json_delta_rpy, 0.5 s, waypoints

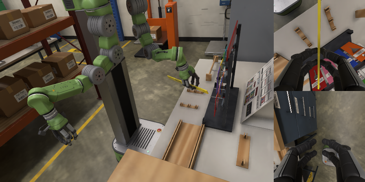R 79 -648 202, 26 0 -96, -96 0 -26, 14, tips 18 -15 147, 18 15 147, -18 15 146, -18 -15 146. L 499 1 151, 31 18 -93, 49 81 32, 0, tips 19 6 146, 18 -9 146, -18 -9 146, -18 6 146. Base. Camera 763 -995 863, -47 68 -56, 87 46 -17

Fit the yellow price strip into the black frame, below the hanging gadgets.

{"right": {"position": {"x": 0.0, "y": -0.1, "z": 0.0}, "thumb": {"thumb_x": 0.0, "thumb_y": 0.2, "thumb_z": -0.5}, "index": {"index_x": 0.0, "index_y": 0.5, "index_z": 0.0}, "middle": {"middle_x": 0.0, "middle_y": -0.6, "middle_z": 0.0}, "ring": {"ring_x": 0.0, "ring_y": -0.1, "ring_z": 0.4}}, "left": {"position": {"x": 39.4, "y": -26.3, "z": -28.5}, "rotation": {"roll": 2.0, "pitch": 3.8, "yaw": -26.8}, "thumb": {"thumb_x": -1.0, "thumb_y": -27.0, "thumb_z": -17.0}, "index": {"index_x": 0.0, "index_y": 42.0, "index_z": -33.0}, "middle": {"middle_x": 0.0, "middle_y": 40.0, "middle_z": -29.1}, "ring": {"ring_x": 0.0, "ring_y": -37.6, "ring_z": -28.4}}, "base": {"forward": -0.1, "left": -0.1, "turn_left": 0.0}}
